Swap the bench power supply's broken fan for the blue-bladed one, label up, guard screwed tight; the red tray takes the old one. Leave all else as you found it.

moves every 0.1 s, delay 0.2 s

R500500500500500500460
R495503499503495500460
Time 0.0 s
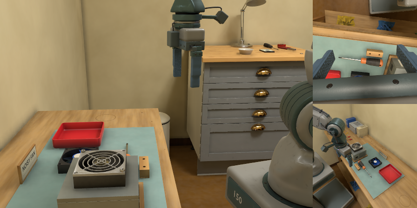C518 R519548438500600501529501404110e587458390

R488507498507488500460
R479513497512479499485
R471517497517471497500
R466520495520465494500
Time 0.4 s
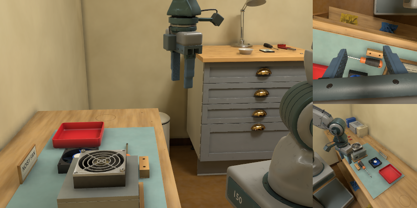C518 R517550437500600506537505407063e586458390

R462522495522463491500
R461523495523462488500
R460524494524463485500
R461527495523465482500
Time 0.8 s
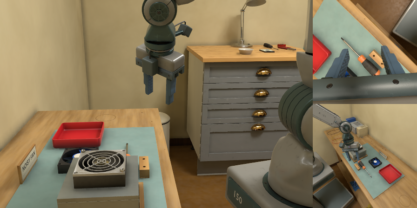C518 R500560435498593537582523447056e574457390

R462533498522469480500
R470539502518477484500
R483543505511487491500
R494537507505494496500
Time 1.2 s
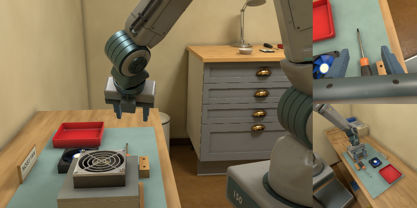C518 R483573433496576565600506499056e549462385

R499528507
R500517504
R501507502
hold
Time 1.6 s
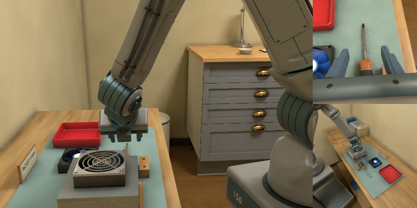C518 R480588435495572570600500508056e530471382

hold
R499501501500500500466
R498507503
R498515506
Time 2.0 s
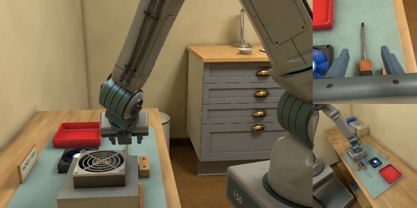C518 R481589435495572569600500508056e528471381

R498520509500499500500
R499522511
R500518510
R500511507
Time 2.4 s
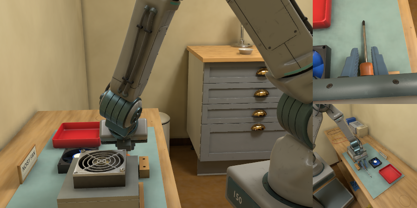C518 R480596438494572569600500509022e523475381

R499506504
R499503502500500500478
hold
hold
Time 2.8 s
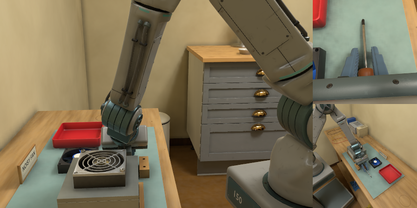C518 R479601441494572569600500509022e517479381

hold
R500499500
R500494500
R501487499
R502479497498500501500
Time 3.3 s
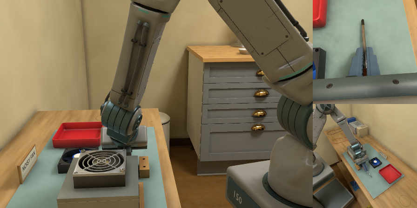C518 R479601441494572569600500509005e517479381

R503473494494501501500
R507471484484501502500
R511472475474502503500
R513476472470502504500
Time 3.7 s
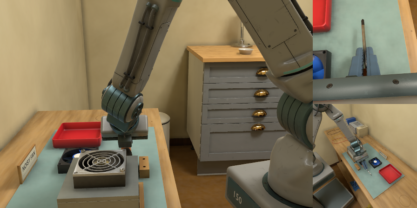C518 R480592440494574567600501508005e526473384

R511480472470503505500
R511482474470504504500
R511483475469504504500
R511485476468505504500
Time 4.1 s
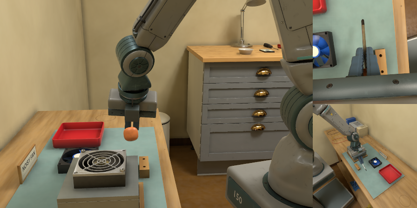C518 R485582429491594532600509503005e549462393

R511486477467505503500
R511489480467506502500
R509492483467507501500
R506498491469507500500
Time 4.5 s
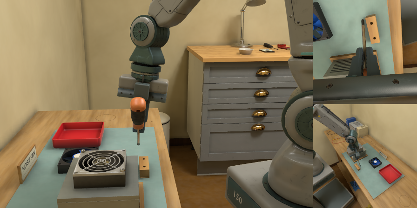C518 R491575419487598488599512491005e559460397

R503504500473506500500
R501508505480504500500
R501508506487503500500
R501505504493502499500
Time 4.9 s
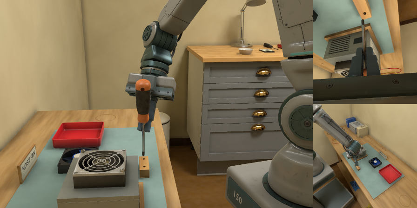C518 R493573414483586452597507478005e554463407

R500502502497501499500
R500500500
hold
hold
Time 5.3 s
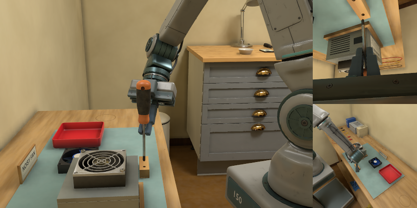C518 R494576417482576438596502474005e550466414

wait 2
R500503500
R500505499
R500506499
R501505500
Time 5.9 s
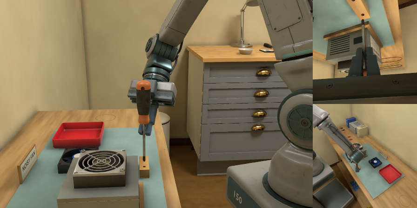C518 R494576416482576438596502474005e550466414

R501505500
R500505500
R500506500
R500506501
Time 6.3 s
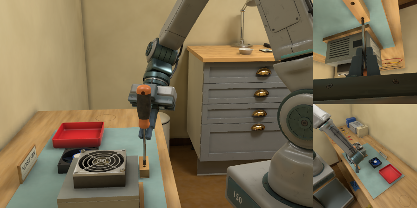C518 R494579416482576438596502474005e548467415

R499506501501500500500
R499505501503500500500
R499505501
R500505501
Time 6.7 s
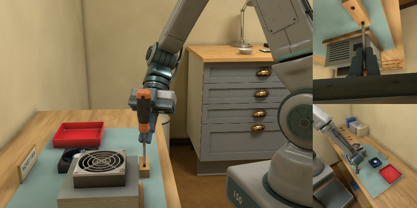C518 R494581416482576438597502474005e547468417

R500506501499500500500
R500506501499500499500
R500500500501500500500
hold
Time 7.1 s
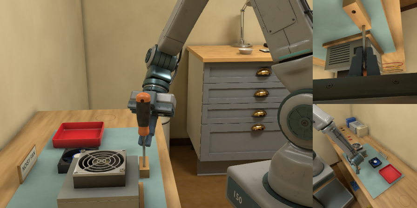C518 R493583416482577439597502474005e546468418

hold
hold
hold
hold
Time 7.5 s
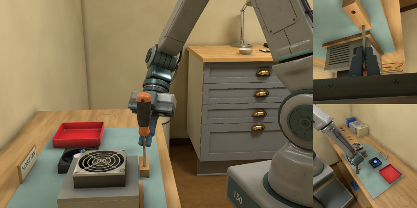C518 R494583416482577439597502474005e546468417

R500498500
R501497499
R500496499
R499497501
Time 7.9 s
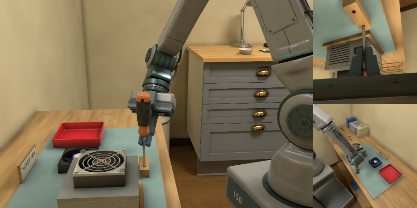C518 R494583416482577439597502474005e546468417

R498499503
R499503503
R499505502
R500505500499500500500
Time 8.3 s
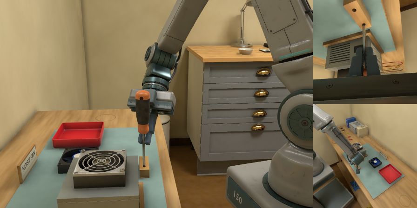C518 R493582417482577439597502474005e547468417

R500505499499500499500
R500500500500500500500
hold
R499500500
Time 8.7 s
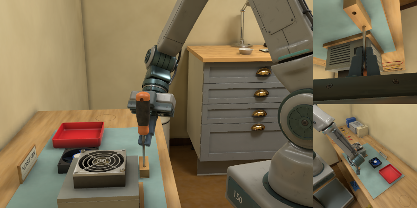C518 R493583417482576438597501474005e545469418

hold
hold
hold
R501496498
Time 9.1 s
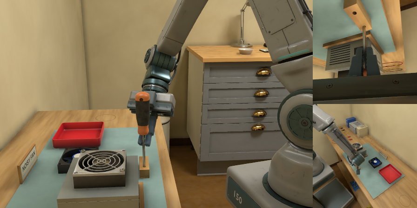C518 R493583417483577438597501474005e546469418

R502492497498500500500
R502488497
R501487499
R500489499
R500494500
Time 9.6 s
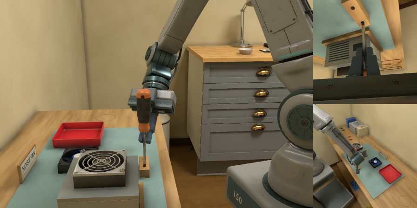C518 R494580416482576437597501474005e547468417

hold
R500499500
hold
hold
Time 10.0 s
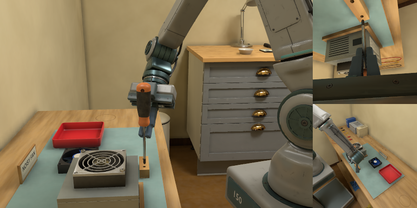C518 R494577416483576437597501474005e549467415

hold
R500502500
R499504500501500500500
R499505500
R500505500
R501505501
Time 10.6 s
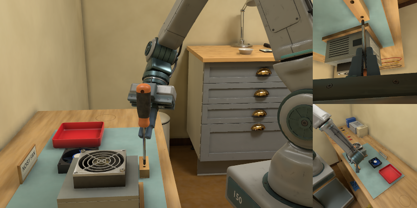C518 R494578416483576437597501474005e548467415

R500506501
R499506501502500500500
R499506500503500500500
R500505500
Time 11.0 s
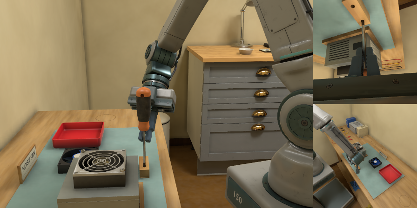C518 R494580416483576438597501474005e547468417

R500505501
R500506501
R500506501499501499500
R500500500501500500500
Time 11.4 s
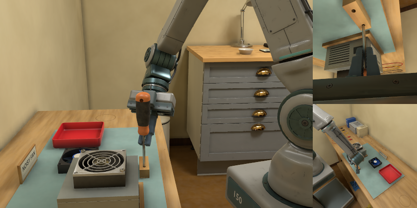C518 R493583416483578440597502474005e546468417

hold
hold
hold
hold
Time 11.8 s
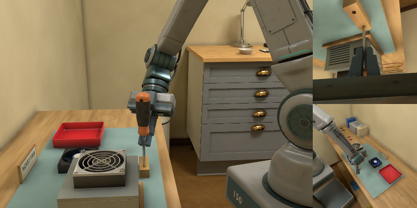C518 R493583416483578440597502474005e546468417

hold
R500499500
R500498499499501500500
R501496499
R500496499500500500500
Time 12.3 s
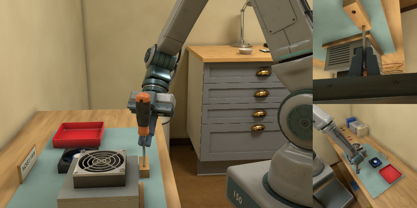C518 R493583416483578440597502474005e546468417

R499498500501500500500
R499502501
R500505501
R500506501
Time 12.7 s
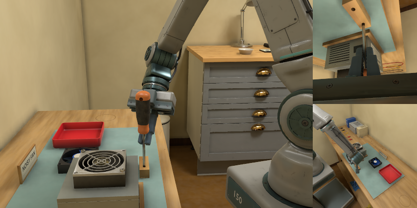C518 R493582416482578440596502474005e547467416

R500505501499500499500
R500500500501500500500
hold
hold
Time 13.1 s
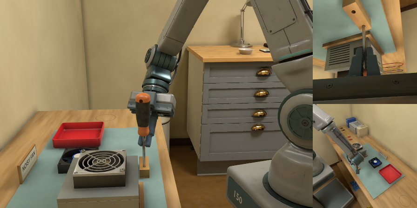C518 R493583416482577439596501474005e546468418

hold
hold
hold
R500496500498500499500
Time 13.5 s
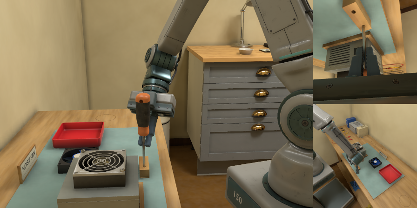C518 R493583416482578440596502474005e546468417

R501491500495500499500
R501488500
R501487499
R500490499
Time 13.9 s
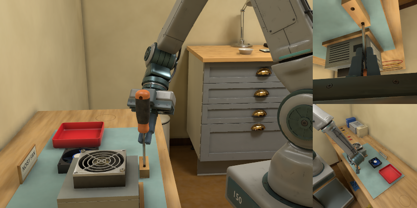C518 R494581416483576437596500474005e547468417

R499494500
hold
hold
hold
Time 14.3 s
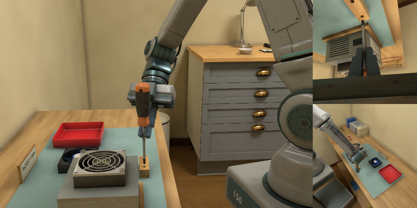C518 R493577416483576437596500474005e548467415

R500501500
R501503500
R501504500
R500505500
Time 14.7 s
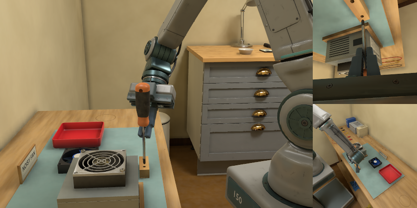C518 R494578416483576437597500474005e548467415

R500506500
R500506500
R500506501502499501500
R500506501503499501500
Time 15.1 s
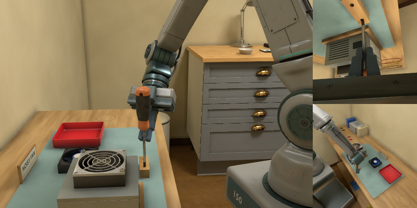C518 R494580416483576437596500474005e547467416

R499505501
R499505501
R500506501
R500506501500500499500
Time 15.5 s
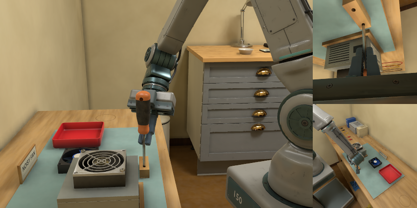C518 R493582416483577439597502475005e546468417

R500500500500500500500
R500500500501500500500
hold
hold
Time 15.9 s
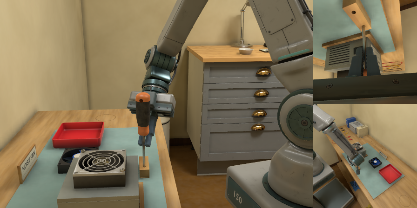C518 R493583416483577438597501475005e546469418

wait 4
R501499501
R501500501
R500502501
R500504500500500499500
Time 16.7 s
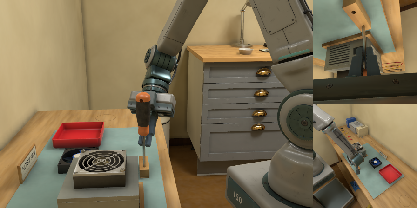C518 R494583417483577439597501475005e546468418

R500506500499501498500
R500500500501500500500
hold
hold
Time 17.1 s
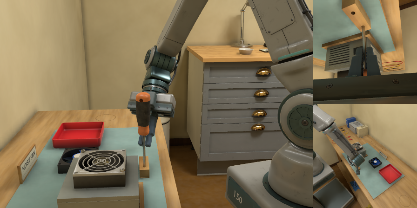C518 R494583417483576437597500474006e545469419

hold
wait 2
R500500500
R500501500
hold
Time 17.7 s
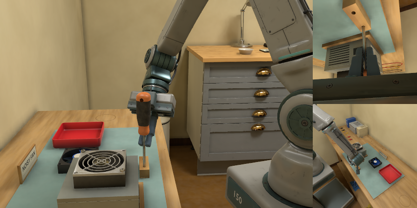C518 R494583417483577439597501475005e546468418

R500502500
R500503500501501500500
R500504500
R500504499502501499500
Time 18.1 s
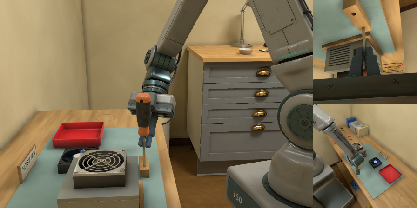C518 R494584417483577439597501474005e546469418

R500504499
R500500500500500500500
hold
hold
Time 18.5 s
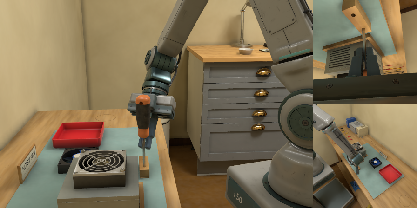C518 R493585416482578440596501473005e545468417

hold
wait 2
R500500500500500500540
R500500500500499500540
R500500500500499500540
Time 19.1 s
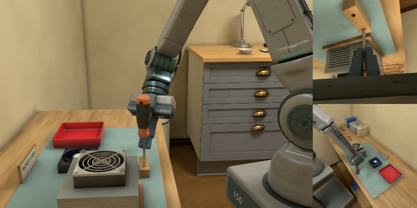C518 R493585416482578440596501473005e546469418

R500500500500500500515
hold
hold
R500498500
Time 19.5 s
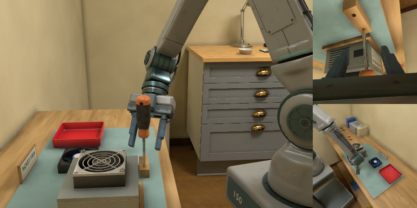C518 R493585417483578440597501474055e545469418

R500488500
R500477499
R500465498
R500463498502500500500
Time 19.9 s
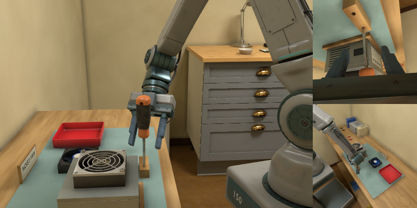C518 R493583417483578440597501474056e547468417

R500477499512497498500
R500495498523495496500
R500503498531493494500
R500502500533493493500
